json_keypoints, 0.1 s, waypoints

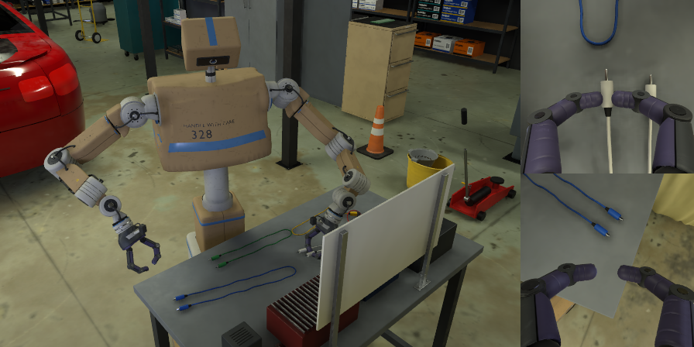R 383 -312 101, 47 39 -79, 64 -77 0, 22, tips 0 -19 130, 0 19 131. L 413 232 27, 8 -53 -84, -99 -16 0, 8, tips 0 13 129, 0 -12 130. Base. Camera 1568 -352 1054, -83 29 -48, 33 94 -1
{"right": {"points": [326.2, -359.4, 195.6, 369.2, -296.1, 100.8, 395.9, -327.9, 100.8], "thumb": [0.0, -19.3, 130.0], "index": [0.0, 18.9, 130.7]}, "left": {"points": [403.1, 295.8, 128.2, 399.2, 230.0, 27.0, 426.7, 234.4, 26.9], "thumb": [0.0, 12.5, 129.4], "index": [0.0, -11.9, 130.4]}, "base": [0.0, 0.0, 0.000]}

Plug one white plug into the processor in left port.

{"right": {"points": [325.9, -359.1, 195.8, 368.9, -295.9, 100.9, 395.7, -327.8, 100.9], "thumb": [0.0, -19.4, 129.8], "index": [0.0, 18.9, 130.1]}, "left": {"points": [392.7, 298.9, 144.0, 403.9, 230.9, 45.2, 422.6, 238.0, 44.6], "thumb": [0.0, 5.5, 125.4], "index": [0.0, 0.1, 123.4]}, "base": [0.5, -0.3, -0.001]}
